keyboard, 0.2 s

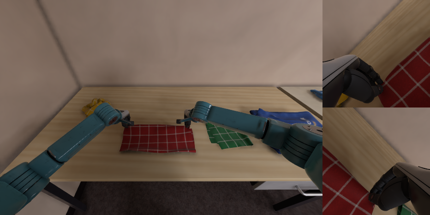R 140 507 452, 0 100 1, 0 -1 100, 0, tips 15 43 122, 18 56 125, 4 56 124. L -186 502 443, 0 100 4, 0 4 -100, 0, tips 15 -45 121, 22 -57 125, 4 -55 123. Base. Head 0 40. Camera 1342, 0 64 77, 100 0 0

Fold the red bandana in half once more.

R> d1 r17 s11 i1 L> r13 s11
